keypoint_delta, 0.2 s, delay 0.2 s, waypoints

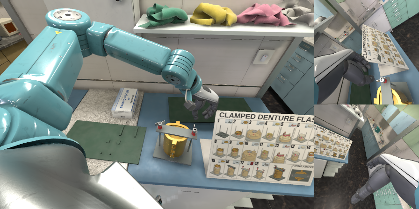R 505 90 -208, 0 100 0, 64 0 77, 96, tips 15 -12 123, 21 106 124, 4 106 125. L 156 366 323, 0 100 0, -95 0 -30, 22, tips 15 -29 124, 24 -65 126, 6 -66 125. Base. Head 40 44. Camera 638, 0 70 72, 100 0 0

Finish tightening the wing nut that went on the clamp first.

R501500500498500501500500500t500500500 L495529500495501518507501480t500500500i500500500m500501500 B500500500
